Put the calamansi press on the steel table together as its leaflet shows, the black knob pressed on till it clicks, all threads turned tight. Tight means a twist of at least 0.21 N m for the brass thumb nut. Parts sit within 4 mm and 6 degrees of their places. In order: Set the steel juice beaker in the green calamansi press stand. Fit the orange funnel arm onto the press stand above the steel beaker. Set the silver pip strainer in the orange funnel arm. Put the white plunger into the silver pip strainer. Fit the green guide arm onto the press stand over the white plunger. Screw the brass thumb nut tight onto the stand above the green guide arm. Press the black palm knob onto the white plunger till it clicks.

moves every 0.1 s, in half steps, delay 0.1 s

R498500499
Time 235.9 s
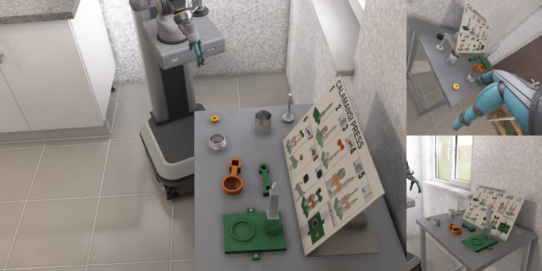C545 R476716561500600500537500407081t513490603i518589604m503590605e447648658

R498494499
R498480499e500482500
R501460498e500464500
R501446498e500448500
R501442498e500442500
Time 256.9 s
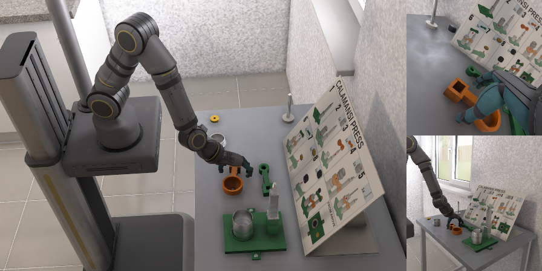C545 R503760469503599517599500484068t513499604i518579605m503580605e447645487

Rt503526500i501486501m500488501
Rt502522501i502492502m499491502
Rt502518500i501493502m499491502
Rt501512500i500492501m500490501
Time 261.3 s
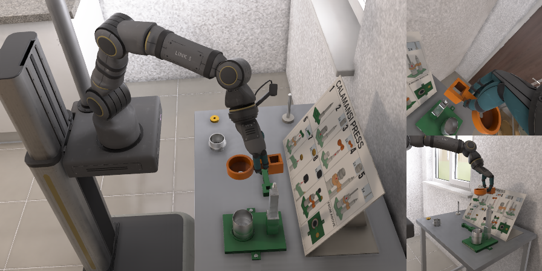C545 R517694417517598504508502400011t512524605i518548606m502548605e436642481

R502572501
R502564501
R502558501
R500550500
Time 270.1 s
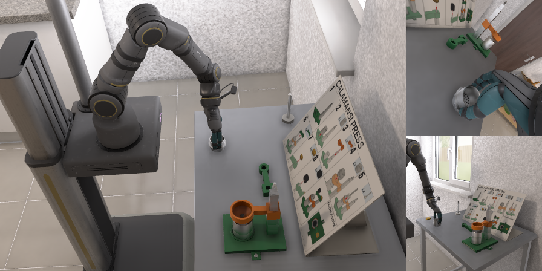C545 R490758502500600500501500400048t513509605i518569605m504569605e451647499

Rt500499500i500499500m500500501
Rt500505500i500498500m500499500
Rt500509499i500496499m500498499
Rt501512499i500494499m500497499
R501488496i500494499m500497499
R501470493t501512499i500492499m500495499
R505450473
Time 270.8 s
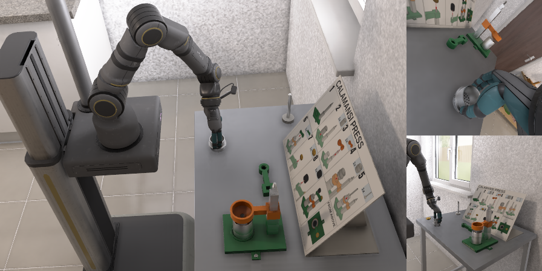C545 R490758502500600500501500400044t513511605i518567605m503567605e451647499

R511436438
R518428402
R523422372
R526418356
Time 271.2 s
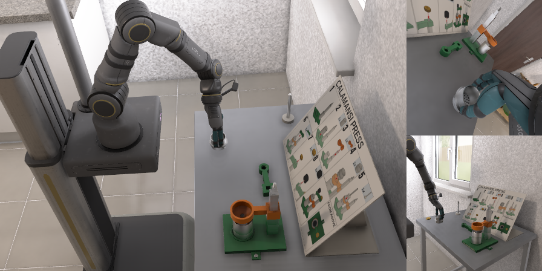C545 R492749494500600500501500400043t513511605i518566605m503566605e443643497

R527418346
R528420342
R526422341
R528426339
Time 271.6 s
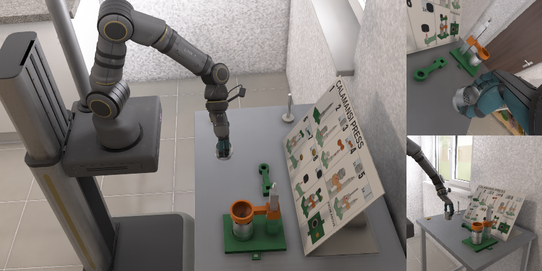C545 R496737472500600501501501400043t513511605i518566605m503566605e433639493

R527428336
R529434335
R527440333
R528456339
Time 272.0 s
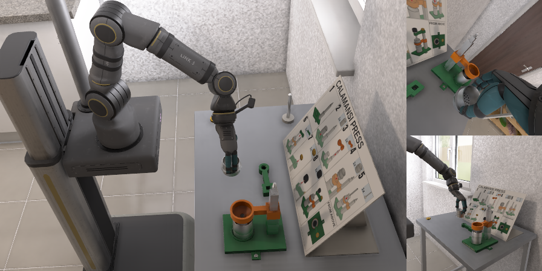C545 R501725447500600501501501400043t513511605i518566605m503566605e432639489

R526478351e537526442
R521506381
R512532421
R508538460
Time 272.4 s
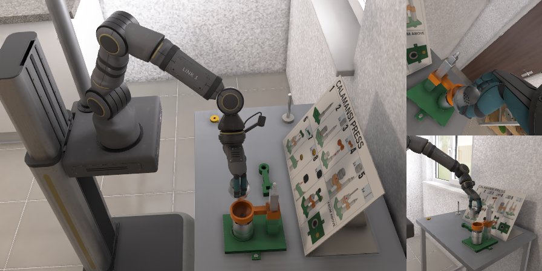C545 R505720423500600501501501400043t513511605i518566605m503566605e438642481

R503530484
hold
hold
hold
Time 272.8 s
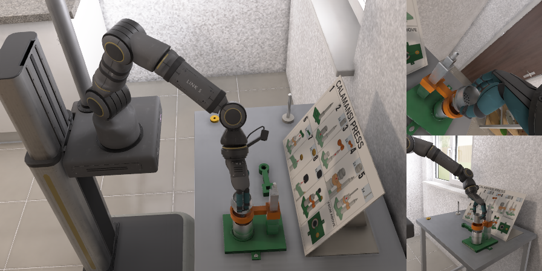C545 R506725418500600500501500400043t513511605i518566605m503566605e441645478

hold
hold
R502504501501500498500
R502508501503500497500
R502514501
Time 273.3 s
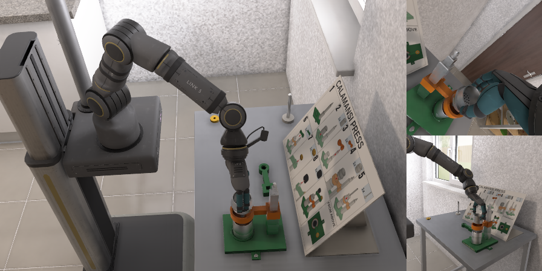C545 R506726418500600500501500400043t513511605i518566605m503566605e441645478

R500514500
R500516500
R500516500
R500516500
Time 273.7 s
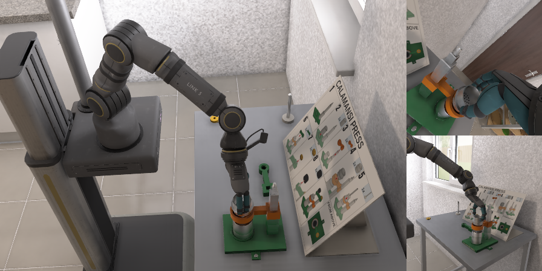C545 R506728418501600501501501400043t513511605i518566605m503566605e441645478

R500516500
R502516501
R503498500
hold
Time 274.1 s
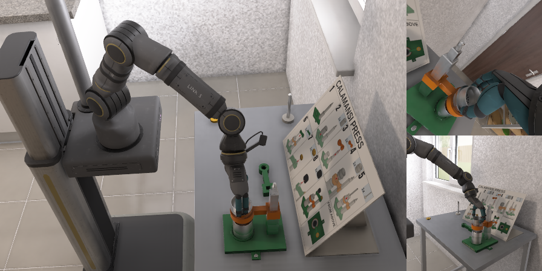C545 R505730418501600501501501400043t512511605i518566605m503567605e442645477

hold
hold
hold
hold
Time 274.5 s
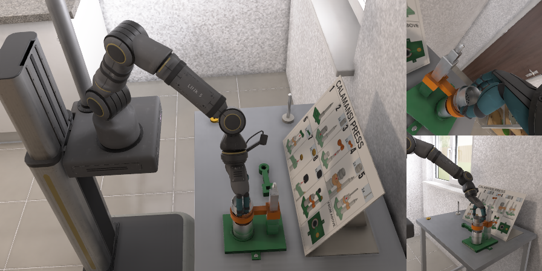C545 R506729418501600501501501400043t513511605i518566605m503567605e442645477

R500494500
R500490500
hold
Ri498493500m501495500
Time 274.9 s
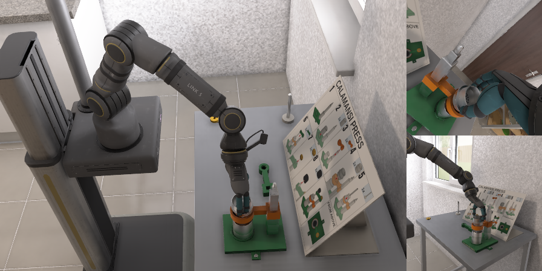C545 R506728418501600501501501400043t513511605i518566605m503567605e441645478

hold
hold
R502498501499500504500
R503498503498498506500
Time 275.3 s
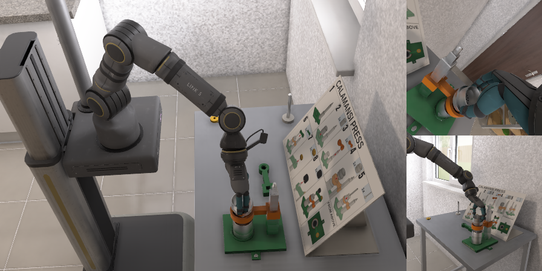C545 R506728418501600501501501400043t513511605i517566606m503567606e441645478

hold
hold
hold
R501500498
R501504498
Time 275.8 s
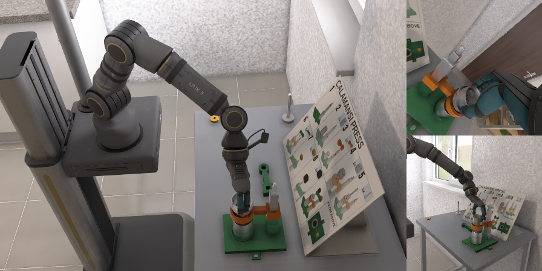C545 R506728418499600500502500400043t513511605i517566606m503567606e442645478

R500510500
R500514500
R500514500
R500516500
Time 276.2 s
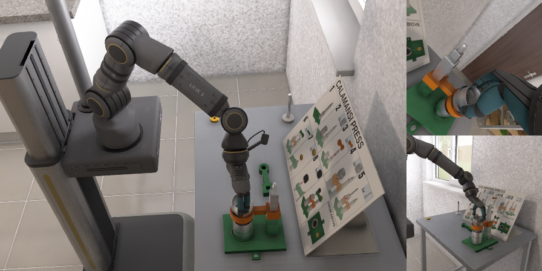C545 R506729418499600500502500400043t513511605i517566606m503567606e442645477

R500500500
R502498501
hold
hold
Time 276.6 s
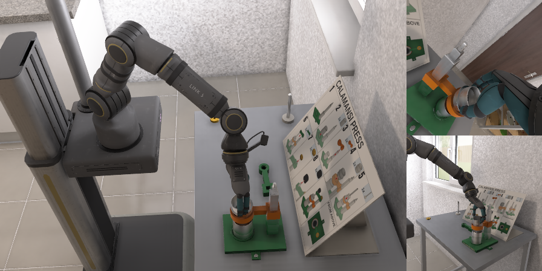C545 R506730418499600500502500400043t513511605i517566606m503567606e442646477

hold
hold
R502498501
R502494501
R502490501t500511499i500493499
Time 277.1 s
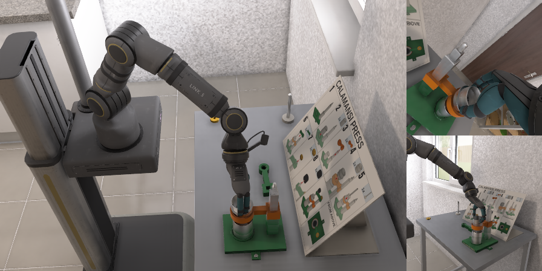C545 R506729418499600500502500400043t513511605i517566606m503567606e442646477

hold
hold
hold
hold
R503498497502502510500
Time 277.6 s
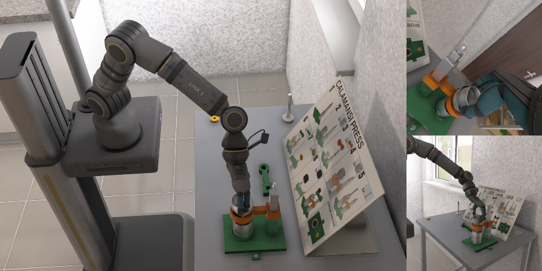C545 R506728418499600500502500400043t513511605i517565606m504567606e442645478

R505498497501502520500
R508500497502502528500
R507502498504500530500
R504500498502500523500
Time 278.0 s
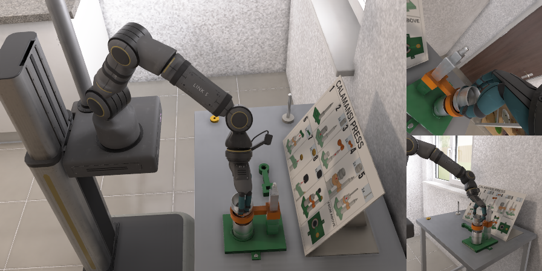C545 R506728418491600501501501400043t513511605i517565606m504567606e445647476

hold
hold
hold
hold
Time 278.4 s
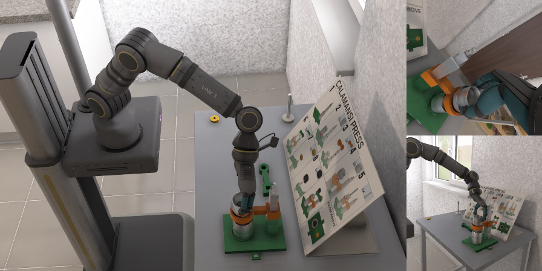C545 R506728418482598502501502400043t513511605i517565606m504567606e448649475

R501500498502500501500t499512498i500494499
R501498498500500503500
hold
hold
hold
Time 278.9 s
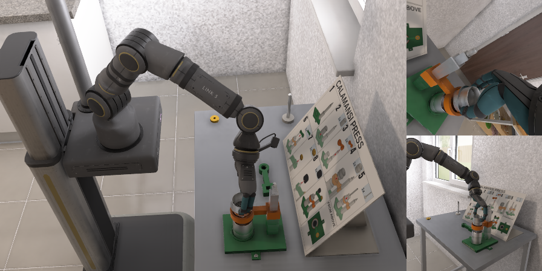C545 R506728418480598502501502400043t512511604i517566605m504567606e448650475

R503500500
R503504500
R500508500
R500512500
R500512500
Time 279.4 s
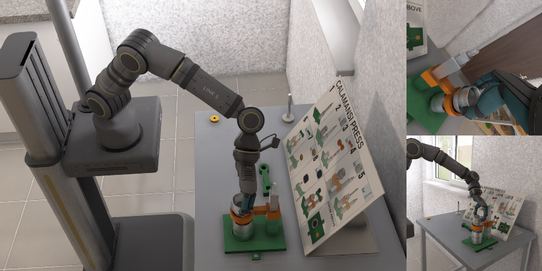C545 R507729418480598502501502400043t512511604i517566605m504567606e448650475

R500514500
R500514500t501512499
R500514500
R500514500
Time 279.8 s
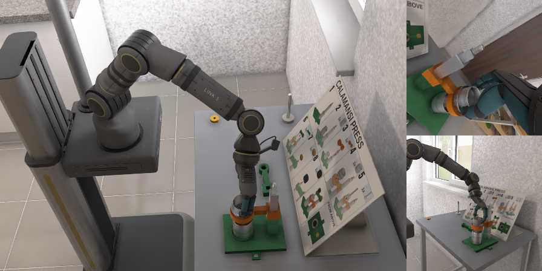C545 R507731418480598502501502400043t512511604i517566605m504567606e449651475

R500514500
R500512500
R500508500
hold
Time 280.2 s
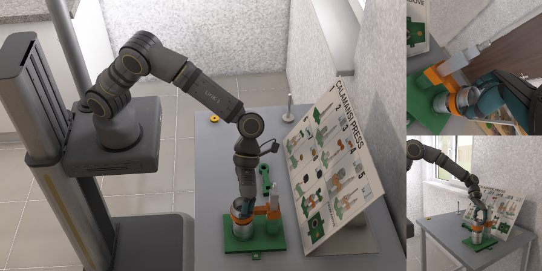C545 R507733418480598502501502400043t512511604i517566605m504567606e450651474

hold
R500502500500502500500t501509499i500495499m500497499
Rt500503500i500498500m500499500
Rt500499500i500501500m500501500
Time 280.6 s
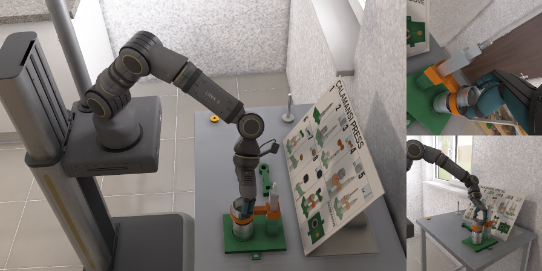C545 R506733418480598502501502400043t512511604i517566605m504567606e450651474

R501498498t500499500i500501500m500501500
R501490498500498500500t500498500i500502500m500502500
R500480500t500498500i500503500m500503500
R500470500t500495500i500506500m500506500
R500468500t500493500i500508500m500508500
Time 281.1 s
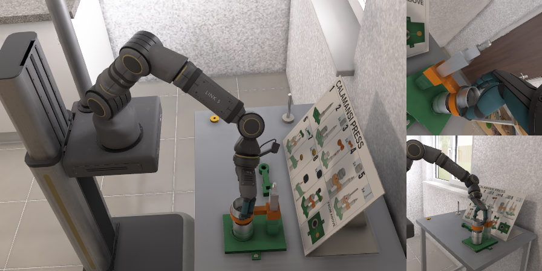C545 R507732418480598501501502400048t512508605i517568605m504569606e450651474

R500476500t500495500m500506499
Rm500503499
Rt501500500
hold
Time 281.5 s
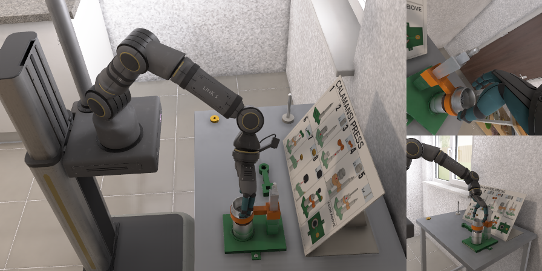C545 R506729418480598501501502400061t512502605i517576605m503576605e448650475

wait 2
Rt500499500i500502500m500495499
Rt500495500i498507500m500479492
Rt500490500i497510500m501467478
Rt500489499i496510499m501468467
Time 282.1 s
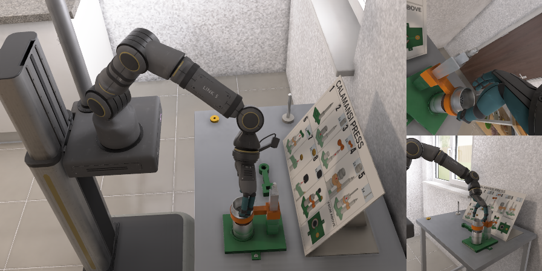C545 R506728418480598501501502400060t513501605i517579605m503569603e448650475

Ri498506499m500481469
Rt500496499m500493483
Ri499501499
Rm501500495
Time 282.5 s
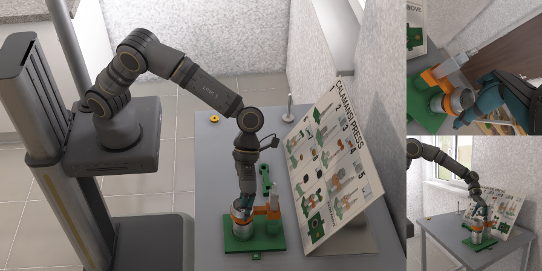C545 R506728418480598501501502400060t513490604i514588604m505537567e448650475

R503496503t500503501i499493501
R508478515t500509501i499488501
R515458534501498498500t500511501i499484501
R531444574501496498500t500512500i500486500
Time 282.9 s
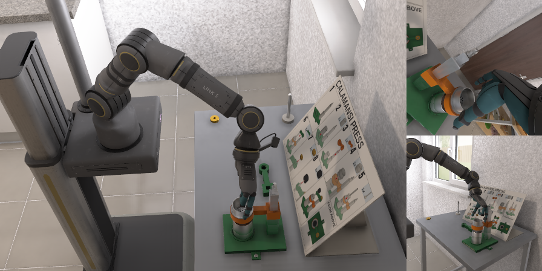C545 R507728418480598501501502400054t513493604i513582605m505537563e448650476

R547444611500492497500t500511500i500486501
R559452643501488496500t500512500i500487500
R566464660500484494500t500512500i500489500
R567476668501480493500t500510500i500494500
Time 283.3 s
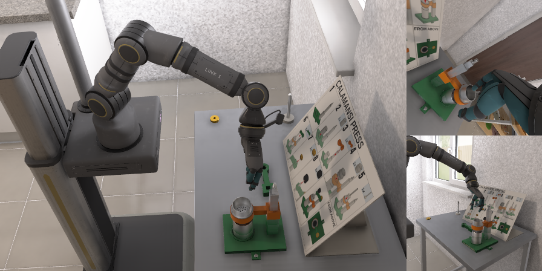C545 R513719432482598501505502400030t513508605i513564606m506537562e447647481

R568484672501474490500t500510500i500497500e507496538
R570490673502470489500t500501499i500496499
R568494672502468489500t501510498i502486497m500500498
R570500671503466487500t500503500i500500501m499500500
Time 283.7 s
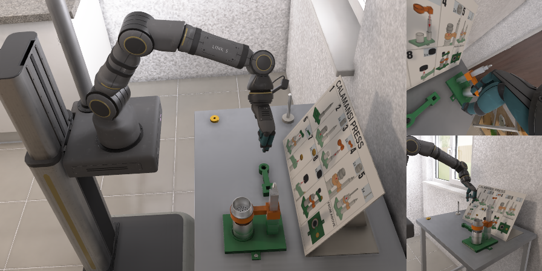C545 R523716459487599499517501401016t513518604i513557605m506537562e448646488

R570504671503464487500t500507499i500496499m500500499
R570508671503466487500t499499501i499507501m500500501
R570512671505468488500
R570518671503474490500
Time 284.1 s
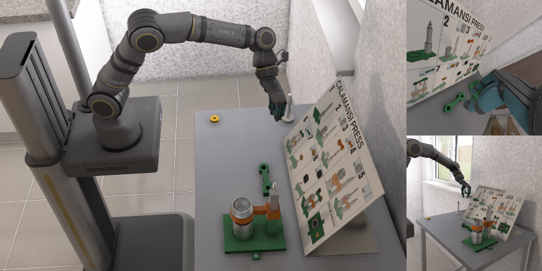C545 R534716486493600498535500406008t513524604i513552604m505537562e452648494

R568526669504478493500
R566538662502482494500
R561548650502486494500
R547558617e554582557
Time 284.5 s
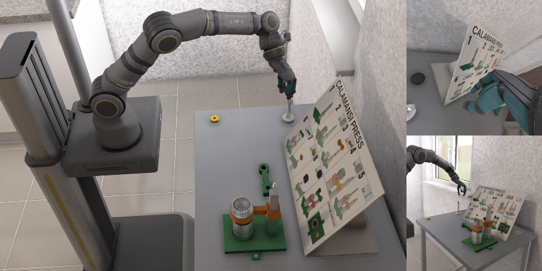C545 R545720512498600499547500412013t513521605i513557605m505537562e461657503

R532558580501494496500e539566541
R517544541
hold
hold
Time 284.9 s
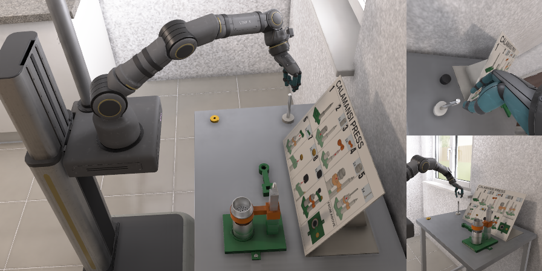C545 R551729528499600499551500414013t513521605i513557605m505537562e469668511

hold
hold
R500500497
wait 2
R498500496
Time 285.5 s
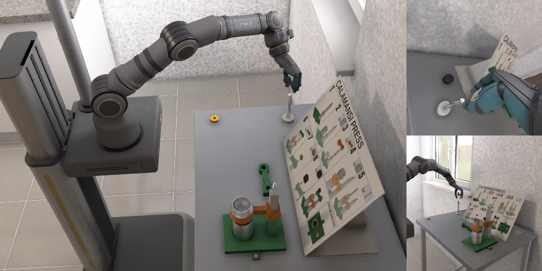C545 R552730529500600500551500414013t513521605i513557605m505537562e469669512

hold
hold
R500498497
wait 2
R498518499
R498538499
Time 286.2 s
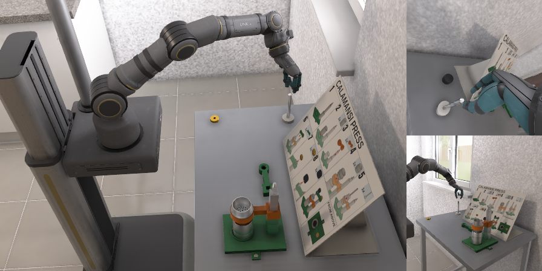C545 R552730528500600500551500414013t513521605i513557605m505537562e469668511

R498554499
R500556500
R500546500
R500534500
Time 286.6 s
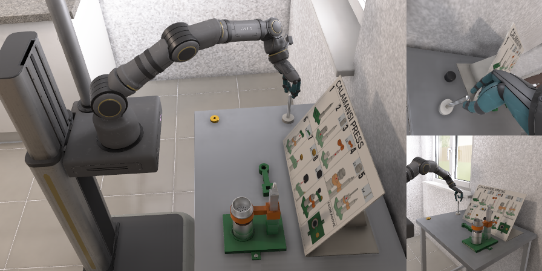C545 R552737529500600500551500414013t513521605i513557605m505537562e470670512

hold
hold
hold
R500500497
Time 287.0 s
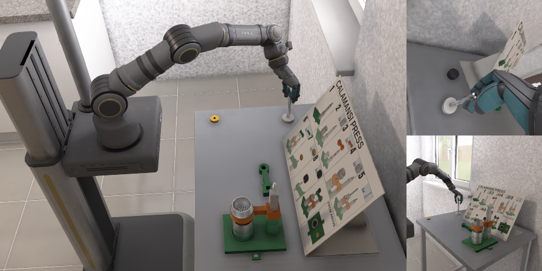C545 R552741529500600500551500414013t513521605i513557605m505537562e471672512

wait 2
Rt500506500i500495500
hold
Rt500506500i500495500
Rt500505500i500495500
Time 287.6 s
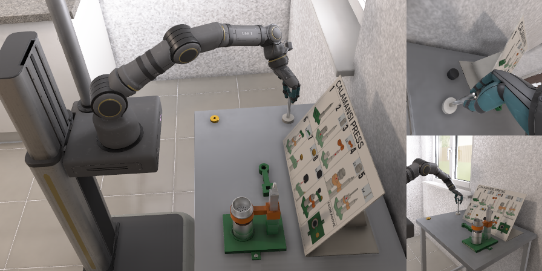C545 R552741529500600500551500414008t513525605i513554605m505537562e471672512

Rt500505500i501495500
Rt500503500i501494500
Rt500504499i500496499
Rt501508497i501493497m500500498
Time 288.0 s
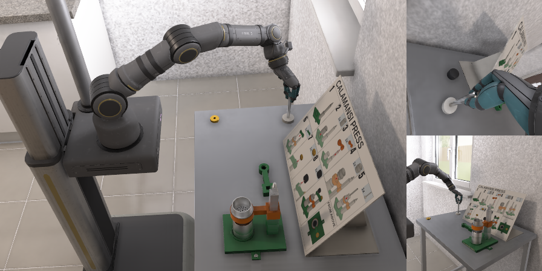C545 R552741529500600500551500414003t513528605i513550606m505537562e471672512

Rt501511496i501491496m500500497
hold
R500486497t501511497i502490497m500500497
R498466496
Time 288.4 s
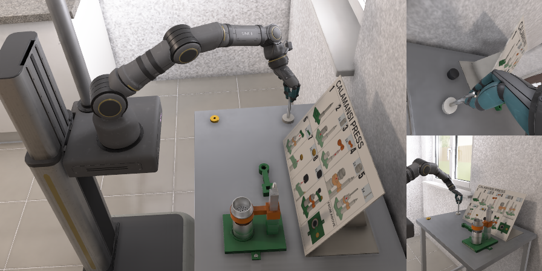C545 R552741529500600500551500414001t513530604i513549605m505537560e471672512

R492440482502502501500m500500497
R481420457502504501500
R470412427500506500500
R460412402500508500500i501489496m500500498
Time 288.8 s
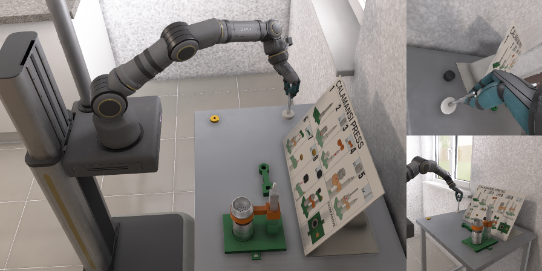C545 R551734527500600500550500414001t513530605i514549606m505537557e469668510

R452420385500512500500
R448426373500514500500
R445434368500518500500m500500498e435436444
R443438367499522502500
